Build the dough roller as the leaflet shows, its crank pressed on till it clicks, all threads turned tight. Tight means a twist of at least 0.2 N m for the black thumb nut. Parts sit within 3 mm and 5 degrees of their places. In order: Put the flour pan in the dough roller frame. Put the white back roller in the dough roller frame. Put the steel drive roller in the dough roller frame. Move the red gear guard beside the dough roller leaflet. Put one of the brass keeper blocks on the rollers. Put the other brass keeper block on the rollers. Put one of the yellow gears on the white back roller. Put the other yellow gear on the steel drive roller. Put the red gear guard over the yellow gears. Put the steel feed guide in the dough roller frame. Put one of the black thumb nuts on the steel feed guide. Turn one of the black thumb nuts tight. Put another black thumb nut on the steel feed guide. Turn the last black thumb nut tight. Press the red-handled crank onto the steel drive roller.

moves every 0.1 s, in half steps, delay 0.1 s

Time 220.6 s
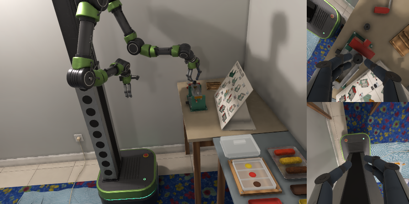C530 R441679587499600496499496400028t500476646i512522647m488522647e403606491 L555680620500600499581501559029t500524646i512478646m488477646e458614635

L498498500500352500500i500499500
L498498498500352500500
L496498498500352502500
L496498498500352502500
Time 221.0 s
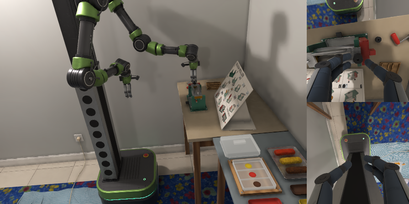C530 R441679587499600496499496400028t500476646i512522647m488522647e403606491 L555680620502600498512501599031t500525646i512476646m488477646e470607629

L496498500500352502500
L496498498498352502500
L494498498498354502500
L492496499498354502500
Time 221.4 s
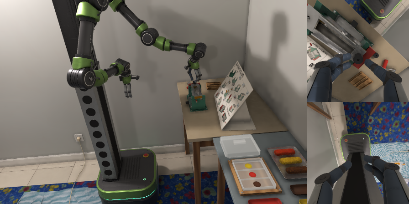C530 R441679587499600496499496400028t500476646i512522647m488522647e403606491 L555680620502600499436502577031t500525646i512476646m488477646e484598627

L492496501498352502500
L494496498498352502500
L494498498496352502500
L496500496496352502500
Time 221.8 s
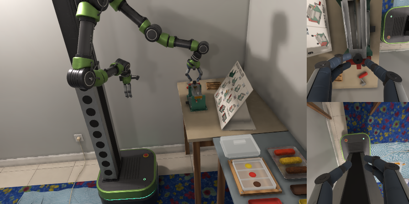C530 R441679587499600496499496400028t500476646i512522647m488522647e403606491 L555680620502600500400502507031t500525646i512476646m488477646e489594632

L496500496496352502500
L496500496496352502500
L496498496496352500500
L496498496496352500500
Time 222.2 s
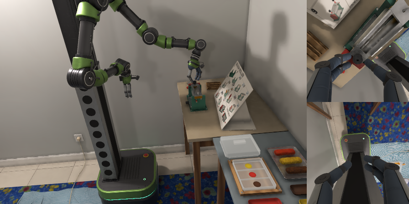C530 R441679587499600496499496400028t500476646i512522647m488522647e403606491 L555680620502600500426501433031t500525646i512476646m488477646e482601638

L496498496496352500500
L496500496496354500500
L498500498496354500500
L498500498498354500500
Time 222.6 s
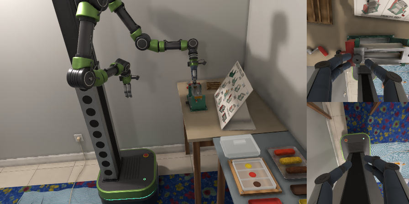C530 R441679587499600496499496400028t500476646i512522647m488522647e403606491 L555680620501600500498500400031t500525646i512476646m488477646e467610642

L498500496498354500500
L498500496498358498500
L500504494498382496500
L500508494498412496500
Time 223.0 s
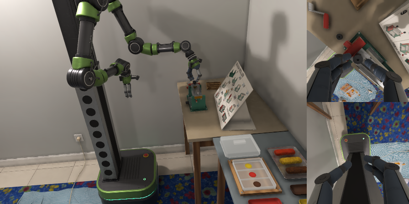C530 R441679587499600496499496400028t500476646i512522647m488522647e403606491 L555680620500600500570500429031t500525646i512476646m488477646e455615642

L500516494498446498500
L498522496
L496520496
hold
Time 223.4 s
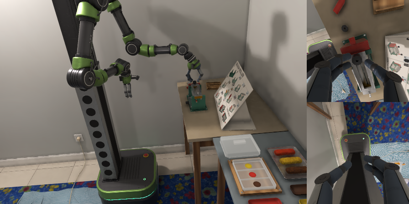C530 R441679587499600496499496400028t500476646i512522647m488522647e403606491 L555682620501600499592499462031t500525646i512476646m488477646e452616641

L496506496
hold
hold
hold
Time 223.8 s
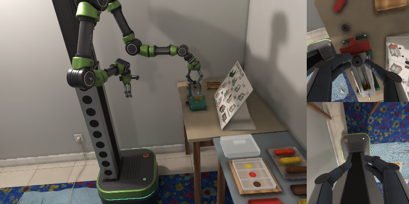C530 R441679587499600496499496400028t500476646i512522647m488522647e403606491 L555683620501600499593499463031t500525646i512476646m488477646e452616641

L498502496500504500500t500495500i500505500m500504500
L498502496500506500500
L498504496500510500500t500495500i500505500m500504500
L498504496502510500500t500495500i500505500m500504500
L496504496502512500500t500499500i500505500m500504500
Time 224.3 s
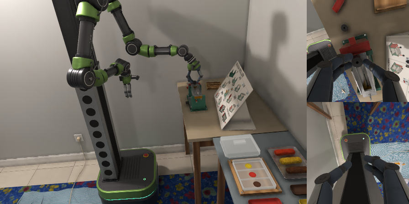C530 R441679587499600496499496400028t500476646i512522647m488522647e403606491 L555684620501600499592498460023t500520646i512481646m488480646e452616641

L496502496502516500500i500500501m500504501
L496502496500546500500t500496499i500502499m500501500
L496502496502582500500t500490497i500506498m500503499
L498502496502614500500t500485494i500510496m500506497
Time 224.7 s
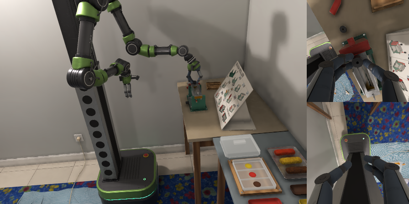C530 R441679587499600496499496400028t500476646i512522647m488522647e403606491 L555684620501600500587499451020t500520646i512482647m488483647e453616641

L496502494502630500500t500485494m500508496
L496500496500638500500i500510496m500508497
L496500496500642500500
L496500496500644500500
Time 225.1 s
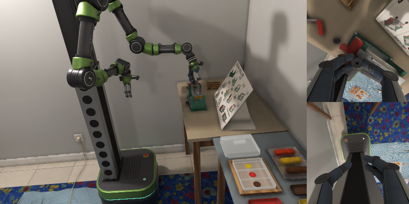C530 R441679587499600496498496400028t500476646i512522647m488522647e403606491 L555684620501600501540501408016t500517645i512483646m488484646e460613642

L494498496500644500500
L494498498500642502500
L494498498502642502500
L494498498502642502500
